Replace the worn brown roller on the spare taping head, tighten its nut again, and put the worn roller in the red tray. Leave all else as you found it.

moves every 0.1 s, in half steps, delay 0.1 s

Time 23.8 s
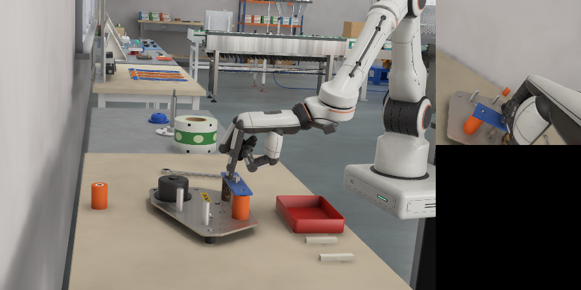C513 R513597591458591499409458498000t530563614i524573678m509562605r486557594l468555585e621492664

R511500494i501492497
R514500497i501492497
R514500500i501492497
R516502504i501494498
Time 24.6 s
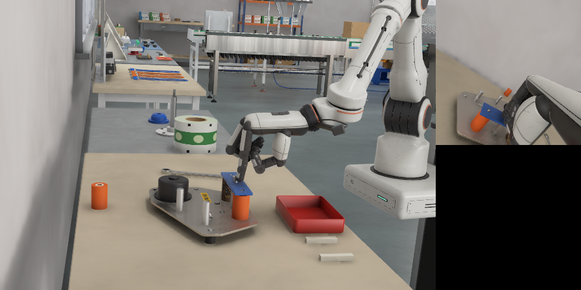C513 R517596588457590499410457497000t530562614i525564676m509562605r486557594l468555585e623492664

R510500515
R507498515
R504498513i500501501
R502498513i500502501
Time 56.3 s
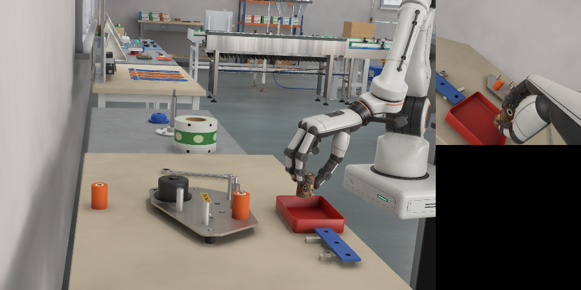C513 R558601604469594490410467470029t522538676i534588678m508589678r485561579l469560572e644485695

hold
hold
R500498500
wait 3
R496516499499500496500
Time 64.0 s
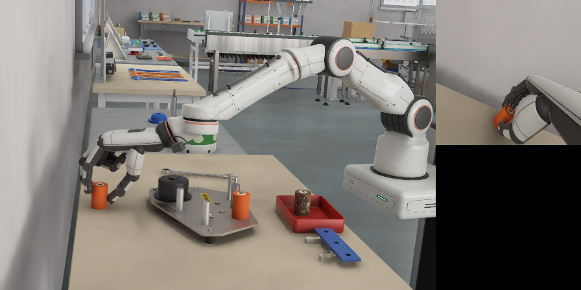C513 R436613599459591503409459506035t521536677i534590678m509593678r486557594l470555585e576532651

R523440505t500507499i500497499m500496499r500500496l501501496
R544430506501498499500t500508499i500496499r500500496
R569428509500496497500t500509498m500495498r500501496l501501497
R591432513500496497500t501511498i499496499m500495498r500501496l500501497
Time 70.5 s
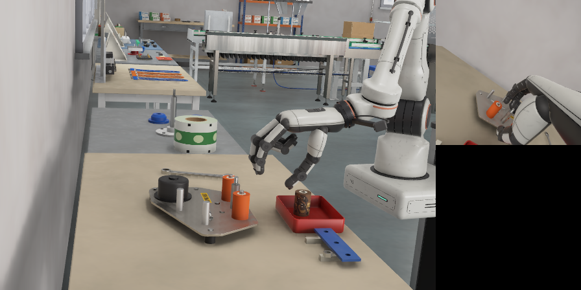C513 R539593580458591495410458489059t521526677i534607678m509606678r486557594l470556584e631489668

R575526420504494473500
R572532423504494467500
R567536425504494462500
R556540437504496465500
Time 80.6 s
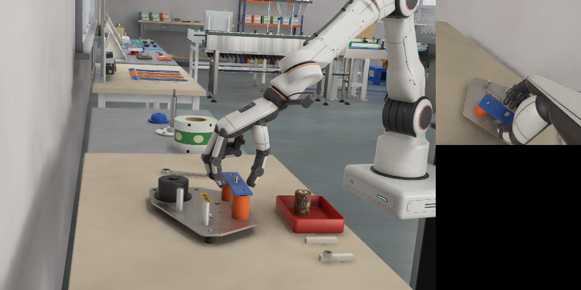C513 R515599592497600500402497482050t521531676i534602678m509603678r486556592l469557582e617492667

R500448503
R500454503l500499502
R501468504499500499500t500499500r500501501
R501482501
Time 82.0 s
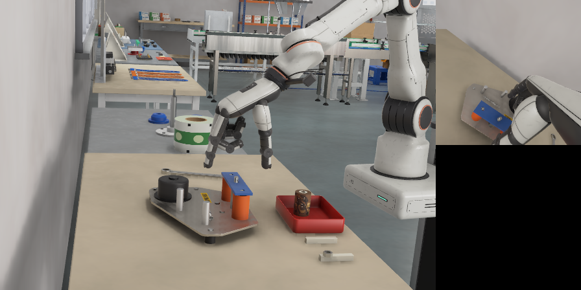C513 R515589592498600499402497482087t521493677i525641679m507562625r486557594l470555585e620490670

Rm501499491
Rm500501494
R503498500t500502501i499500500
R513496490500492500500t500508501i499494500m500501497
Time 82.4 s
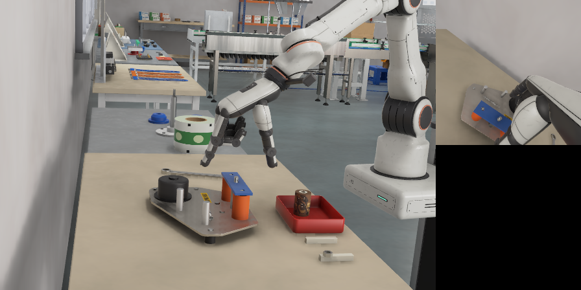C513 R515589592498600499402497482096t521485675i522642678m509561607r486557594l470555585e620490670

R524494476500480500500t500513501i499491500
R539500457500468500500t500513501i500490500
R550510440499458501500i500491499
R561520426499450501500i500490500
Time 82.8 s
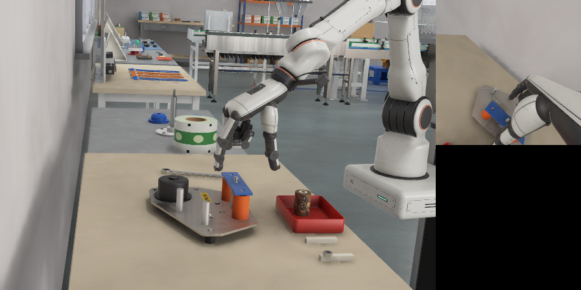C513 R520589586498600499405498468080t521497678i521633678m509562606r486557594l470555585e621490670

R568524418500444500500t500502498i500490500
R568528418499444499500t500508499i500488500
R564528423496446499500t500511500i500489499
R560530427496448499500t500512500i500489492
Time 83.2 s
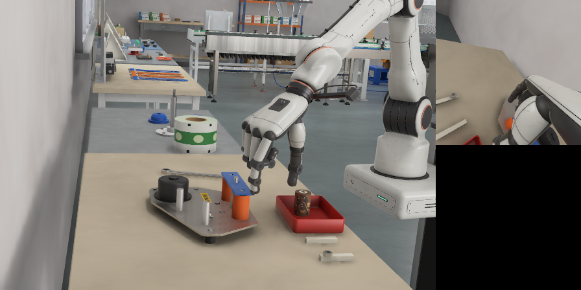C513 R535595566497600500429498430063t521505677i521617678m509562606r486557594l470555585e620491666

R558532428496450499500t500512500i501488482
R560536430496452499500t500510498i502489480
R563540427496450499500t500509494i502490487
R561546428496450496500t501510487i502491496
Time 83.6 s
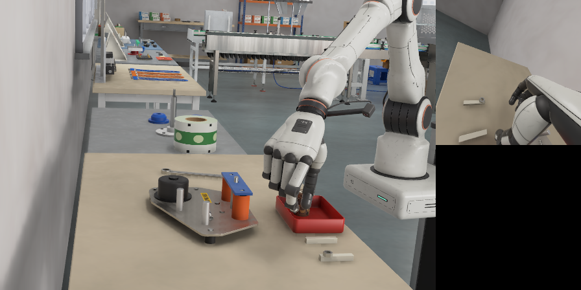C513 R546602552497600499455498411042t521518676i522602661m509562606r486557594l470555585e617495659

R550548437496458496500t502511480i501496499
R537546453496468499500t501510484i500497500
R524536473496480499500t501510491
R514526488497490497500t499498504i500498500r500500499l500500499
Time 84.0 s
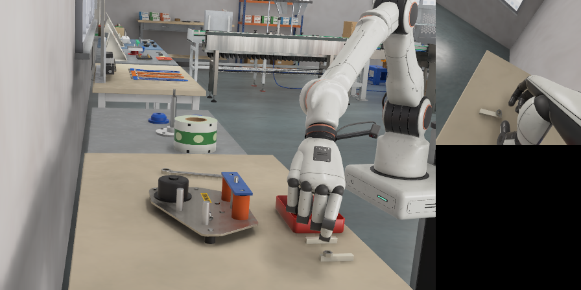C513 R557612538498600498486498401025t523532657i524595656m509562606r486557594l470555585e612502648

R507512496t499495504i500499500
Rt500499499
hold
Rt501504496l500500501
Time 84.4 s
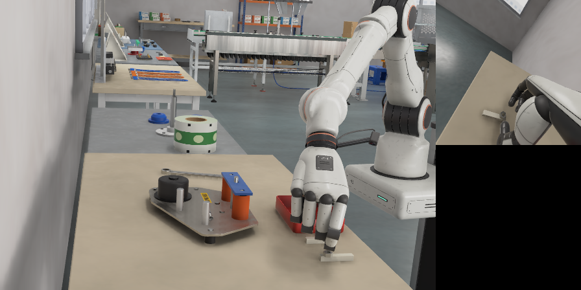C513 R559616536499600497490497401023t523533657i524594657m509561606r486557593l470555584e610504646

Rt501505499
R501500504t501505499i501497499m500500499l501500500
R503510506497500500500i500499500m500501500
R502518507t500501499i500497499m500500499l500500499
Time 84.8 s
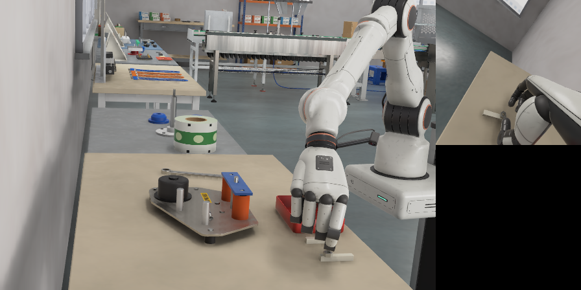C513 R559616536499600497490497401018t524538655i524594657m509561605r486557593l470555585e610504646

R500522506t500498500i499500500m500500501l500500501
R501522504t500503500i500495500l500500501
R503520503t500504501
R501514501t501505500i501495500
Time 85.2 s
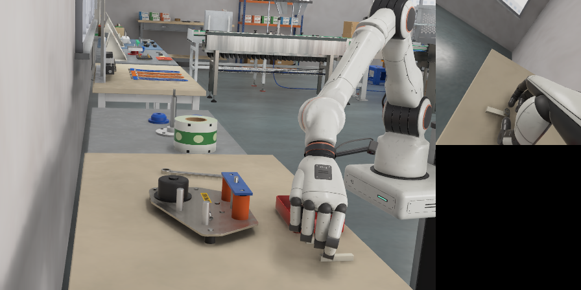C513 R559621537500600496490496401016t524539654i524592656m509561605r486557593l470555585e609505645

Rt500504500i500495500
R500498503t500503500i500495500
Ri501495500
Rt500503500i501495500
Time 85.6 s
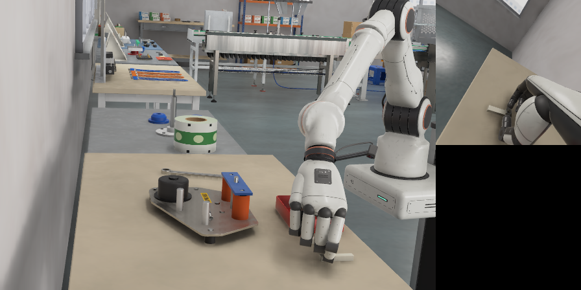C513 R559623537500600496490496401008t524545655i525586657m509561605r486557593l470555585e609506645

Rt500504500i501495500
Rt500504500i500498500
Rt500501499i500498498m500500499l500500499
Rt501504497i501495496m500500496r499500496l500500496
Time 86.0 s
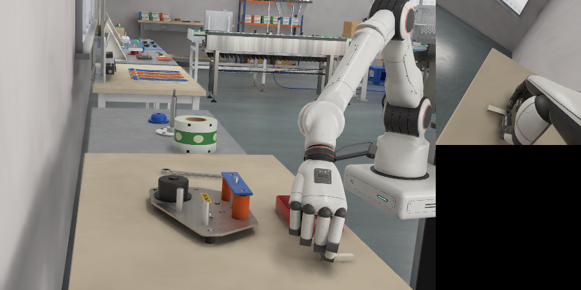C513 R559623537499600496490496401003t524547655i526582658m509561606r486557593l470555585e609506645

R501494501t501506497i501492496m500499495l501500496
R500482503i501493497m500500495r500500496l501501496
R497470509500502500500t501507498m500500495r500500496l501501496
R486460520500506500500i501493497m500500495r500501496
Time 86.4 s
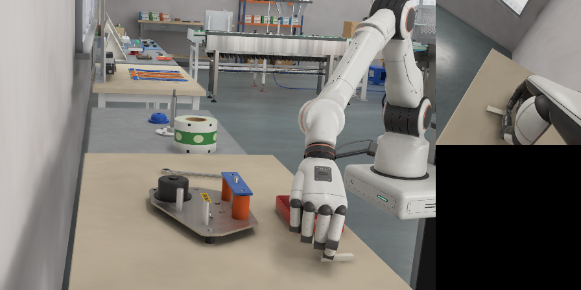C513 R559622537499600496490496401002t524547654i526580656m509561601r486557589l470556581e609506645

R475458534500512500500m500500496r500501496l501501497
R460452553500518500500m500500496r500501496l500501497
R449452567501522499500m500500496r500501496l500501497
R439450577501526499500m500500496r500501496l500501497
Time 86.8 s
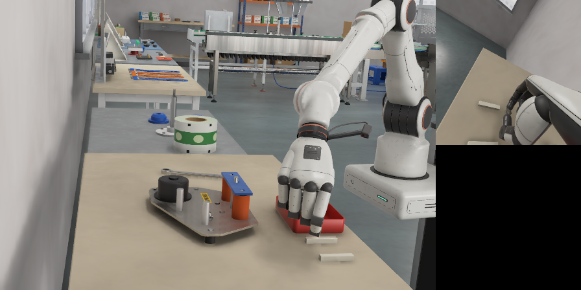C513 R552612545499600496479495402002t524547654i526580656m509561594r486558584l470557576e611501652

R438454582500526500500
R435456584501526501500m500502498r499502498l500501498
R433458586503528500500
R433462586503530500500
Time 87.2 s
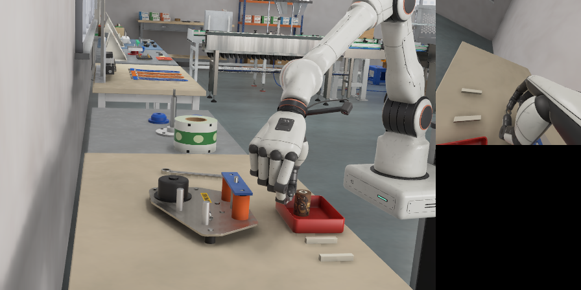C513 R538602563499600495460495408003t524547654i526580656m509563591r486560580l469559573e613495662

R432468587503530500500m500501499r500502499
R431472586503528500500
R436480583503526500500
R446494573503524503500
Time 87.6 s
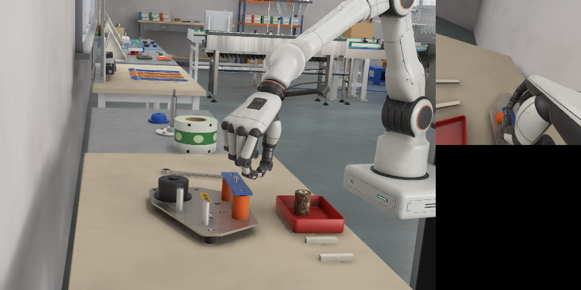C513 R523595581499600495441496419004t524547654i526580656m509564589r486561580l469559573e615492670

R456506557503520503500
R474516536503512500500
R486518520503506500500
R494510509
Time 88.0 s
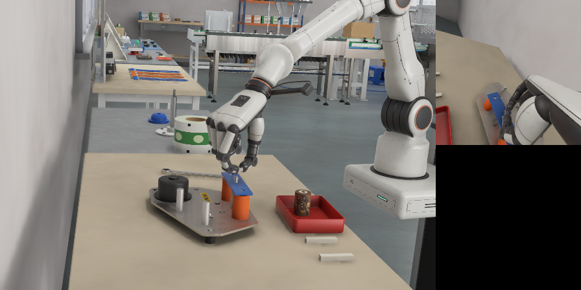C513 R515597591498600496432496427004t524547654i526580656m509564589r486561580l469559573e614492673

hold
hold
hold
R503500503
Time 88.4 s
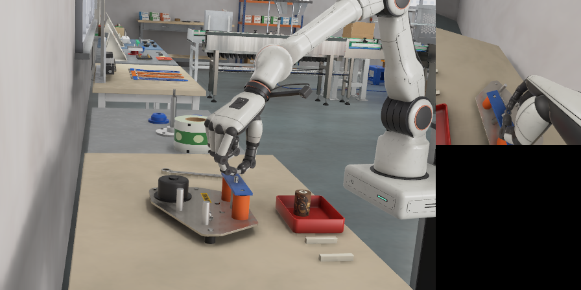C513 R514598592498600497431497427004t524547654i526580656m509564589r486561580l469559573e613492673

R500504503501500501500
R499506501
R499508501
R499508504
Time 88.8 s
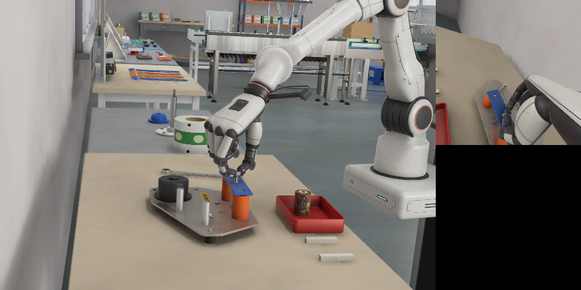C513 R514600592497600498431497427004t524547654i526580656m509564589r486561580l469559573e613492672

R499508504
R500508503
R503508503
R503506503
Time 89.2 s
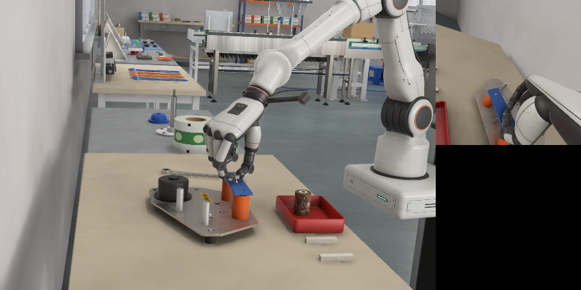C513 R513602592497600498431497427004t524547654i526580656m509564589r486561580l469559573e612493672

R501502501
R501500501
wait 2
R501500504500512500500
R501500504500522500500
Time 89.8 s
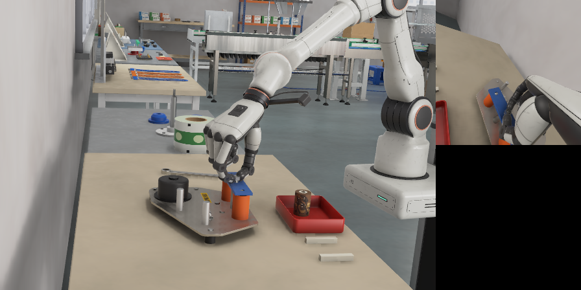C513 R514603592497600498431497427004t524547654i526580656m509564589r486561580l469559573e612493672

R503500503500526500500
R501500504500526500500
R503500503500526500500
R503500503501526501500
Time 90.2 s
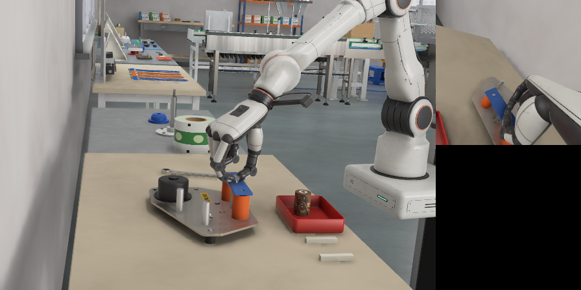C513 R514603592497600498421497439003t524547654i526580656m509564589r486561580l469559573e614492671

R504500504501530501500
R504500504501532501500
R501500504501532501500
R501500504501528501500
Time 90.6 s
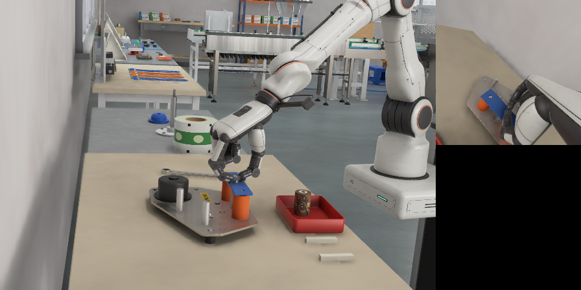C513 R514603593497600498409496458003t524548654i526580656m509564589r486561580l469559573e616492670

R501500504501520501500t501505498i501496498
Rt500501500i500499500
Rt500499500i500501500
R501502504501500499500t500499500i500501500
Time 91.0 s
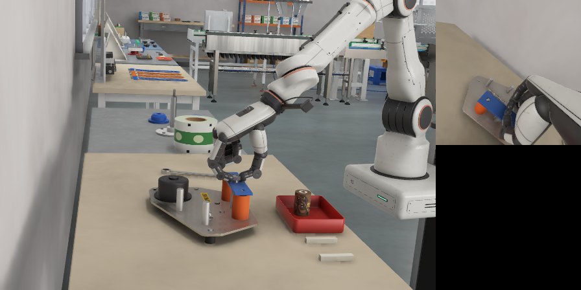C513 R514603593496600499403496475004t524547654i526581656m509564589r486561580l469559573e616492668

Rt500498500i500502500
R501502504500500500500t500497500i499503500
Rt500492501i498510500m500499504r500499502l500499502
Rt500488501i498515500m500498509r500500505l501498505
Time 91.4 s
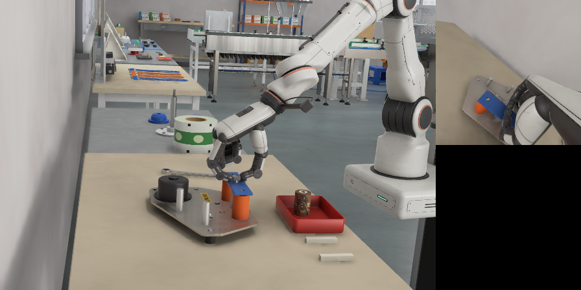C513 R514603593496600499403496475006t524546654i526582656m509564589r486561580l469559573e616492668

R501500501t500488501i498514500m500497511r500499506l500498504
R501496501t500491501m500499510r500495507l501498507
R503484503t500494501i500500501m500500507r500496506l501499506
R503470506499502504500t500500501i500496501r500498506l501499506
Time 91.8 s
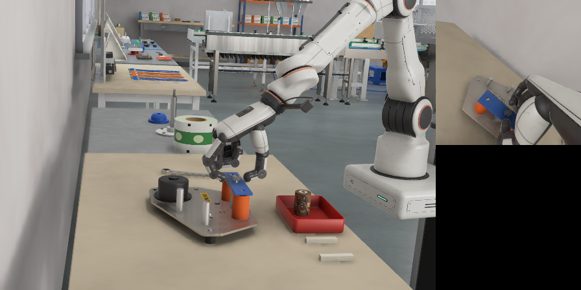C513 R514603593497600499403496475025t524534654i524598656m509561601r486559586l469556578e616492668

R506462508497508514500t500506500r500501504
R511464511498514523500t500507500r500500503
R516468512498516528500r500500502
R513472513496516530500m500500501
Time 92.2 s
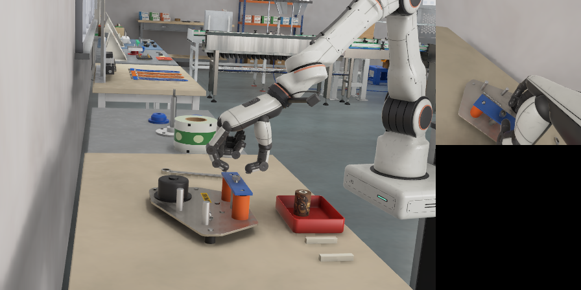C513 R515596594487599498403487481020t524537655i524595657m509561605r486557593l470555584e621490671

R513476513496516530500
R511478511498516528500
R509480508498514525500
R506486508497510517500
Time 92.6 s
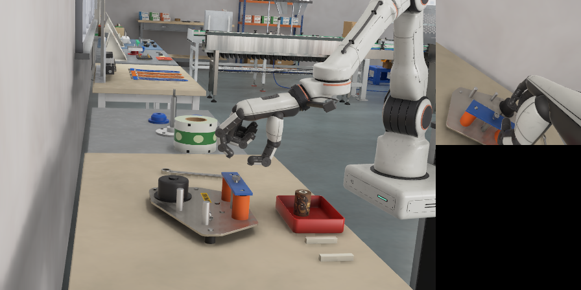C513 R516590597466594498406466493018t524539655i524595657m509561605r486557594l470555584e626488673

R504494507499506510500
hold
hold
R500498503
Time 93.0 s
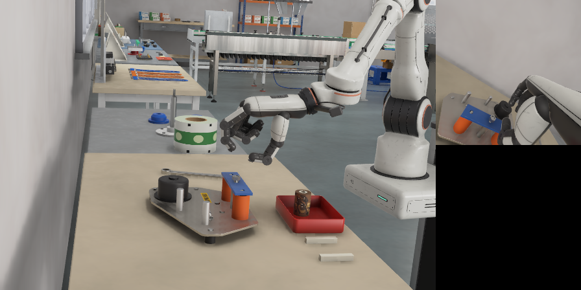C513 R517588597457590499410457498018t524539655i524595657m509561605r486557594l470555584e627488672

R500498503
Rt508504502i499506503m499500502
Rt539523502i499534510m498503525r500499512l500500503
Rt562548490i501570505m496548567r497517554l499500523
Rt560571470i507590484m497624557r490581575l488536559
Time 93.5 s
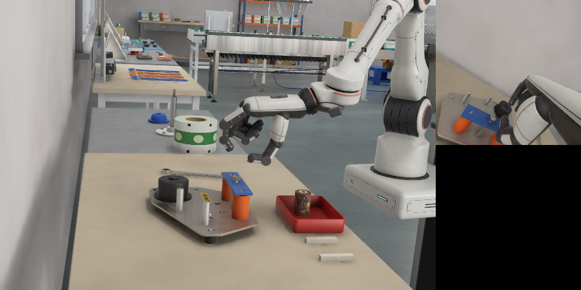C513 R516588597457590499410457498017t537544658i523605662m508561612r486556596l470555585e627488672

Rt527579452i511566476m499647509r489642533l475597548
Rt493564457i512532480m501605471r493626489l472616507
Rt484535475i509512489m501530482r499555479l485570487
Rt490510493i502500501m500501499r501510492l499518489
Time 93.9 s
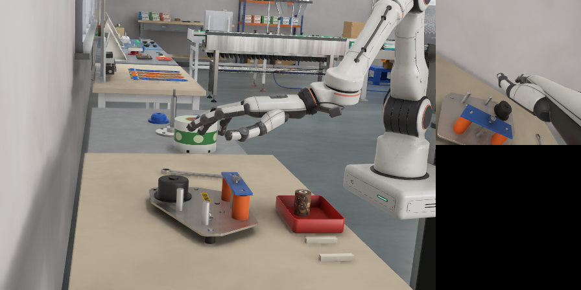C513 R516588597457590499410457498050t598624621i531694647m505696663r475668666l451621649e627488672

Rt498489510i491465527m499466521r501484512l501498501
Rt492469519i486417541m499395517r504427522l503472514
Rt477450518i489393530m502367474r508373487l515415506
Rt459439502i498405506m504395437r509386440l523397466
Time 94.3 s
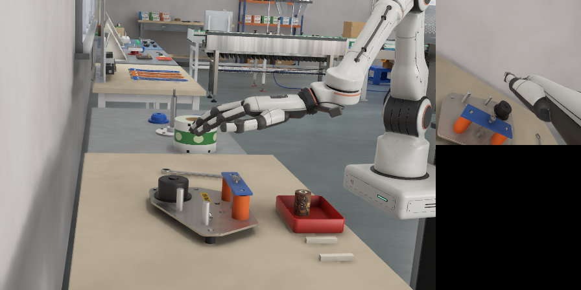C513 R516588597457590499410457498024t582639613i530679660m505690666r476686655l444662632e627488672

Rt460449491i502447495r506441425l517427442
Rt474469491m501491476l511478450
Rt488490493i500495499m500498491r500500488l504499480
Rt494496496m500500493r500500497l501500494
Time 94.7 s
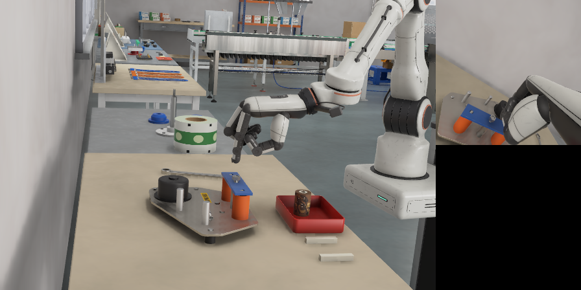C513 R516588597457590499410457498000t536568618i524571678m509562613r486557596l467555591e627488672

R500506503t496497498i500499500r500500499
R500520506i500498499l500500499
R499528507t499499500
R500526506499500499500
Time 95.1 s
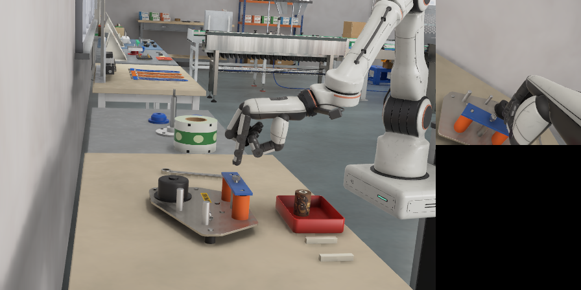C513 R516590598457590499410457498000t530563614i524568677m509562606r486557594l468555585e627489671

R500522503i500499500
R500522503i500498500
R501520501i500499500
R501518501
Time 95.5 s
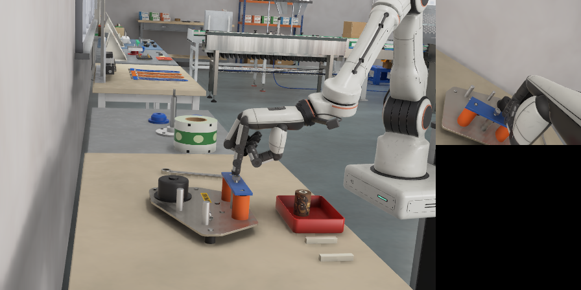C513 R516596598458591499409458498000t530563614i524568677m509562606r486557594l468555585e625490669

R503512503i500501500
R501506504
R500504503501500499500
Ri499503501
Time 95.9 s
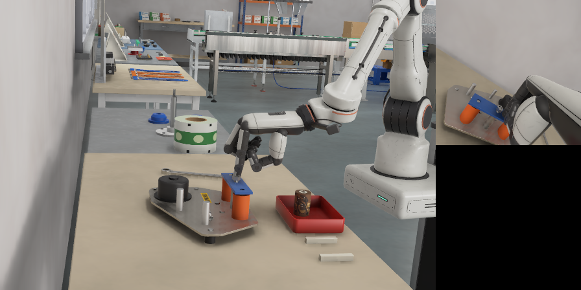C513 R516598598458591498410457498000t530563614i525567677m509562606r486557594l468555585e624490668

hold
hold
hold
R503504503
R506500500
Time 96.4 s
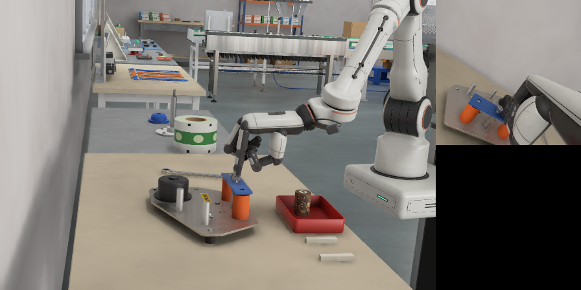C513 R516598598458591499409458498000t530563614i524568677m509562606r486557594l468555585e624490668

R507498498i500501500
R510494498
R510492498500498500500
R510492498
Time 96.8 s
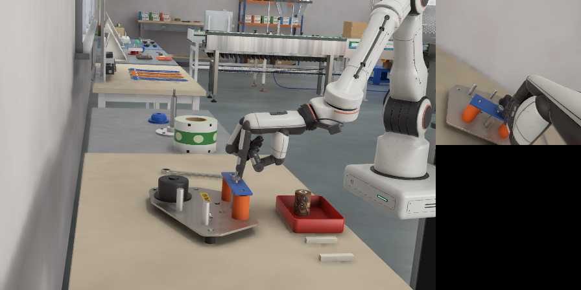C513 R518598597458591499409458498000t530563614i525567676m509562606r486557594l468555585e624490668

R507492498i499503501
R507494496i499502501
R504496493
R504498490i500501500
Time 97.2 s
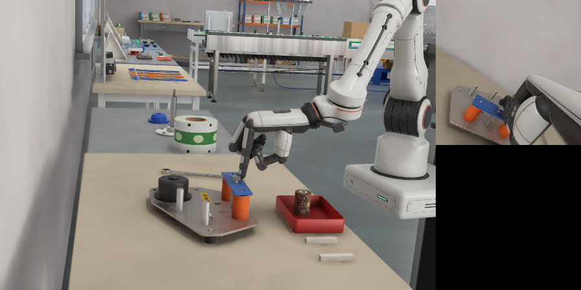C513 R519597596458591499409458497000t530563614i524567677m509562606r486557594l468555585e625489669

R504498490
R501498487
R498498487i499503501
R496498487i499504502
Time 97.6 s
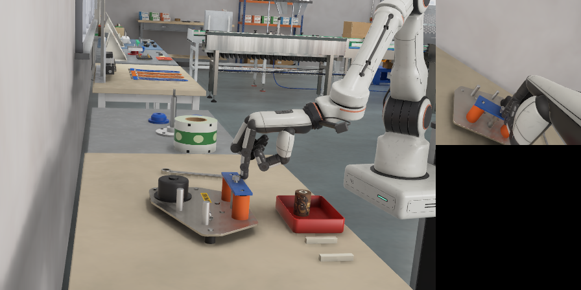C513 R520597594458591499409458497000t530563614i525565676m509562606r486557594l468555585e625490668

R496498490
R493500493i499503501
R491498492i499504501
R490498493
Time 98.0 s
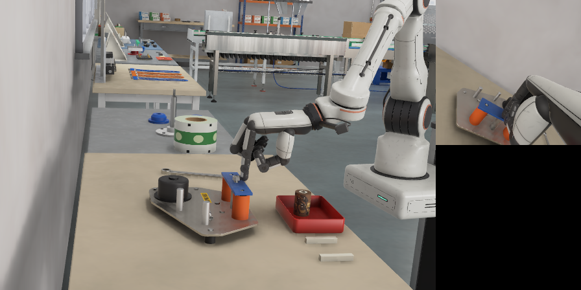C513 R520597592458591499409458497000t530563614i525565676m509562606r486557594l468555585e624491666

R490498496i499506502
R487500499i499507503
R486500497i499508503
R486500500i498510503
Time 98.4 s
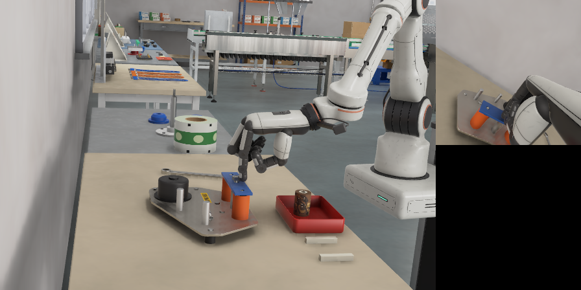C513 R518597589458591499409458497000t530563614i526562674m509562606r486557594l468555585e623491665

R486498506
R486498509
R486498512
R489498514i499508502
